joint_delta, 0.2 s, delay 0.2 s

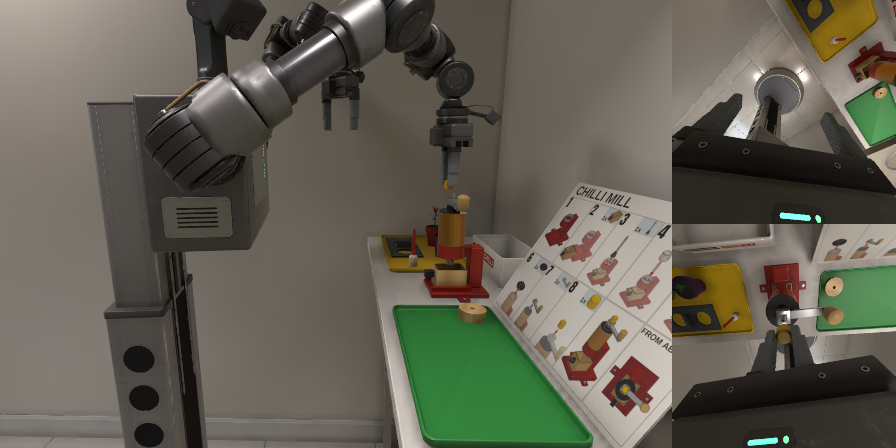R joints 126 -7 -117 72 -72 44 -16, 550 0 262, 0 0 -100, 6 -100 0, 21. L joints 162 36 -114 129 -71 58 -148, 325 239 386, 0 0 -100, 52 -85 0, 110. Torso joints 740. Camera 240 -866 364, 6 97 -22, 100 -7 -1

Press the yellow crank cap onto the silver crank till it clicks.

R479492484476511495488488 L500500500500500500501500
